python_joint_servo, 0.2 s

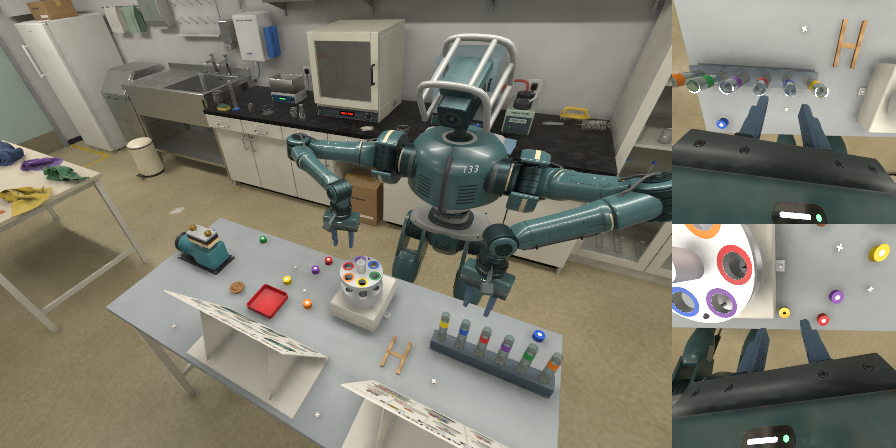R joints 112 73 -111 136 -87 85 -133, 315 -269 199, 1 0 -100, 24 -97 0, 43. L joints 126 44 -126 121 -79 65 -121, 408 174 221, 13 -3 -99, -18 -98 0, 42. Torso joints 384. Base. Camera 1017 163 943, -66 -42 -63, -49 87 -8
right.servo_j([1.946, 1.282, -1.944, 2.373, -1.516, 1.484, -2.320])
right.gripper.move(0.043)
left.servo_j([2.192, 0.760, -2.199, 2.109, -1.385, 1.140, -2.118])
left.gripper.move(0.042)
torso.move(0.384)
base.move(0.000, 0.000, 0.000)

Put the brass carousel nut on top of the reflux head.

right.servo_j([1.891, 1.334, -1.978, 2.437, -1.601, 1.453, -2.455])
left.servo_j([2.192, 0.759, -2.199, 2.110, -1.386, 1.141, -2.117])
